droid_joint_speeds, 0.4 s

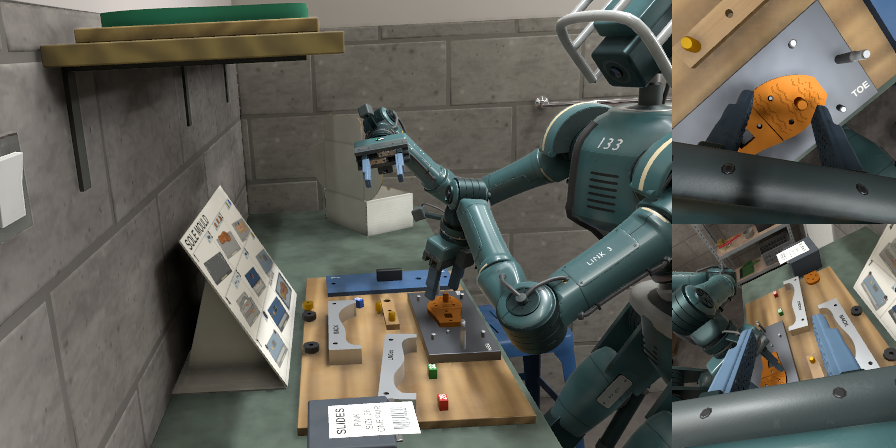R joints 50 35 -15 97 -73 89 -30, 482 -139 288, 6 92 -40, 98 -13 -15, 53. L joints 56 10 -65 110 -127 99 31, 380 -66 77, 17 -27 -95, -80 -60 3, 56. Torso joints 343. Base. Camera 600 1147 547, -1 -97 -26, -100 3 -5

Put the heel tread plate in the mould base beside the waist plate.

[0.07, 0.08, -0.38, 0.17, -0.47, 0.01, 0.56, 0.73, 0.44, 0.40, -0.10, -0.16, 0.54, 0.02, 1.06, 0.49, 0.001, 0.000, 0.000, 0.000]
